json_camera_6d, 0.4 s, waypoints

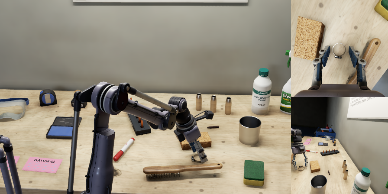R 189 198 1625, 36 73 58, 37 46 -81, 56. Camera 1045, -4 -86 -52
{"arm": {"position": [0.189, 0.198, 1.625], "rotation": [0.858, -0.503, 0.103, 0.368, 0.462, -0.807], "gripper": 0.056}}

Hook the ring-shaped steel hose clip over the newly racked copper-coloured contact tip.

{"arm": {"position": [0.189, 0.207, 1.631], "rotation": [0.858, -0.502, 0.103, 0.368, 0.462, -0.807], "gripper": 0.056}}
